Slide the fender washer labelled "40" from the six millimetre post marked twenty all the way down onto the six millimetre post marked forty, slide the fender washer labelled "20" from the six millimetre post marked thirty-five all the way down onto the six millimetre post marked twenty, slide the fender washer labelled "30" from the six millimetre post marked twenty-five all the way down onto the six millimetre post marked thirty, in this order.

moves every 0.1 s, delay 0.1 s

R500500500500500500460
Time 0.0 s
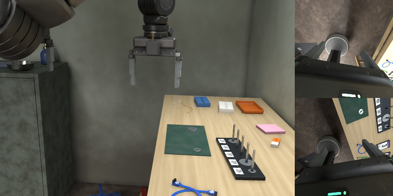C515 R505547453500600500597500478110e517451398 L411542483500600500598500478110e357439462

R507501499502500500460
R518502498504499499460
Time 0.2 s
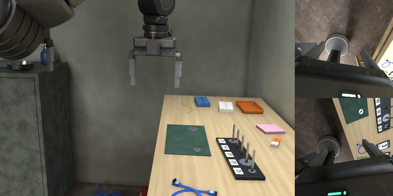C515 R506547453500600500598500478110e517451398 L411542484500600500598500478110e357439462

R532503496507499498500
R544505494510499498460
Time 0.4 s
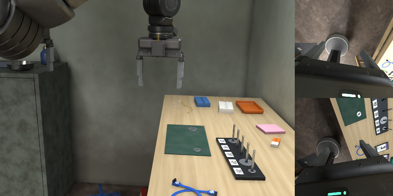C515 R511547453501600504598500479087e519452395 L411542484500600500598500478110e357439462

R550506493511498498467
R552506493512498498500
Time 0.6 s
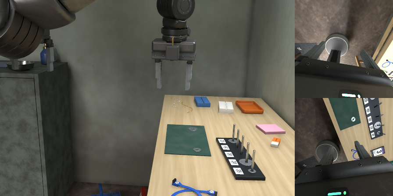C515 R521548452502599512598501480059e523457387 L411542484500600500598500478110e357439462

R551506494512498497500
R551506494512498497500
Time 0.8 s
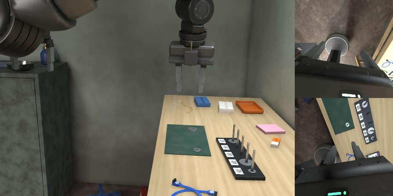C515 R532550450502598521598501481047e527464379 L412542483500600500598500478110e357439462

R552505494511498497500
R552505494511499497500
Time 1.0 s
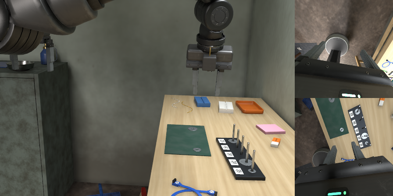C515 R543551449504596529599501483047e530472371 L412542484500600500598500478110e357439462

R551505494512499497500
R551505494512498497500e502523480
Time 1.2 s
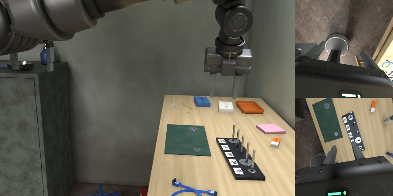C515 R554552448505593537599501484047e532479365 L412542483500600500598500478110e357439462

R543504495510498497500e500510489
R531502496507499497500e500506493
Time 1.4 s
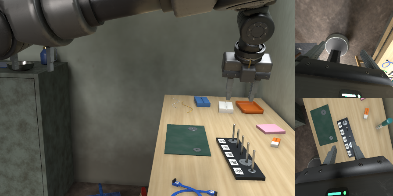C515 R564553446505589545599501486047e532485361 L412542483500600500598500478110e357440462

R517500498504500498500
R507499499
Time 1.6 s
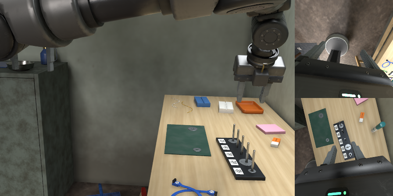C515 R570554446506587549599500487047e532486360 L412542483500600500598500478110e357439462

hold
hold
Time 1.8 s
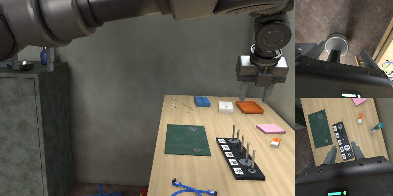C515 R571554446507587549599500487047e533487359 L412542483500600500598500478110e357439462

hold
R500502500e500502500 L499502500e499502500
R500507500e500508500 L499508500e499508500
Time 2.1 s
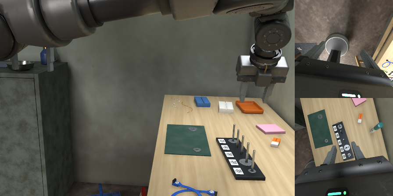C515 R571554446507587549599500486047e532487359 L412542483500600500598500478110e357439462

R499515500e500516500 L500516500e500516500
R499522500e500521499 L500522500e501521501
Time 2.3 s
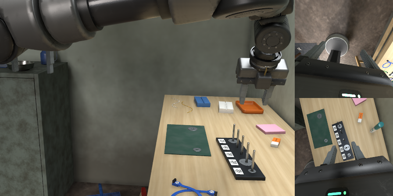C515 R571556446507587549599500486047e532488359 L411545483500600500598500478110e357441462

R500526500e500523500 L500525500e501523502
R500524500e500522500 L500524500e501522501
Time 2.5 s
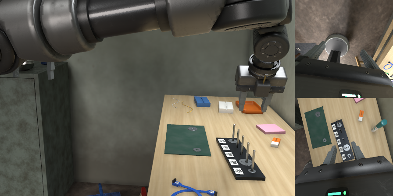C515 R571561446507587549599500486047e533492359 L412550483500600500598500478110e357445463

R500520500e500520500 L500520500e500520499
R499519500e500520500 L499519500e500520499
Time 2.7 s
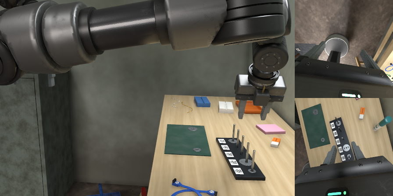C515 R571567446507587549599500486047e533497359 L412555484500600500598500478110e357450463

R499520500e500521500 L499520500e499521500
R500521500e500522500 L499521500e500522500
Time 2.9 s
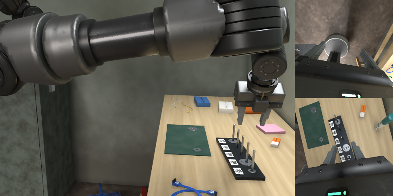C515 R571571446507587549599500486047e533502359 L411559483500600500598500478110e357455463

R500521500e500521500 L500521500e500521500
R500518500e500520500 L500518500e499520499
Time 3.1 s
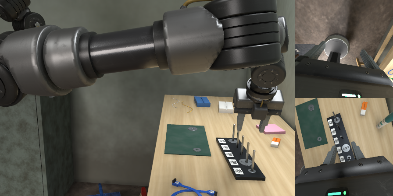C515 R571575446507587549599500486047e533506359 L411564484500600500598500478110e357459463

R500511500e499515500 L500512500e498515498
hold
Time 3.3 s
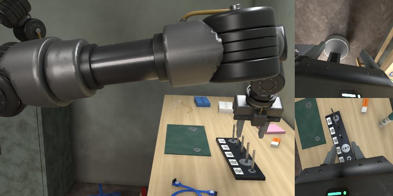C515 R571579446507587549599500486047e533511359 L412568484500600500598500478110e357464463

hold
hold
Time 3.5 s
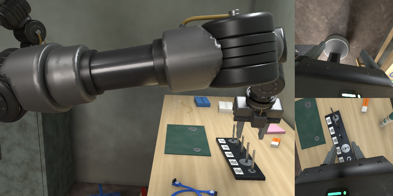C515 R571579446507587549599500486047e532513359 L412568484500600500598500478110e356465462

R499501500
hold
